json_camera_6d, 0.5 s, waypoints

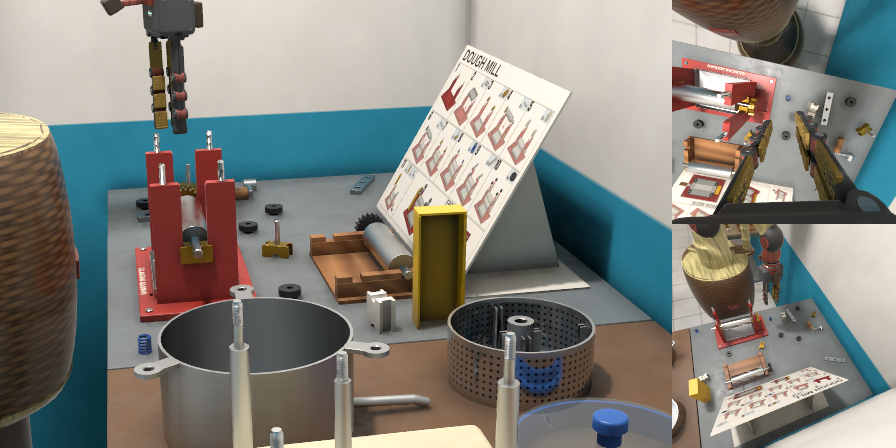R -236 -156 1600, 1 96 28, -43 -25 87, 38. Camera 523, -1 -95 -30
{"arm": {"position": [-0.236, -0.156, 1.600], "rotation": [-0.903, 0.134, -0.409, -0.430, -0.250, 0.868], "gripper": 0.038}}

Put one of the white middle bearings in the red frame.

{"arm": {"position": [-0.253, -0.067, 1.708], "rotation": [-0.997, 0.036, -0.072, -0.079, -0.288, 0.954], "gripper": 0.038}}
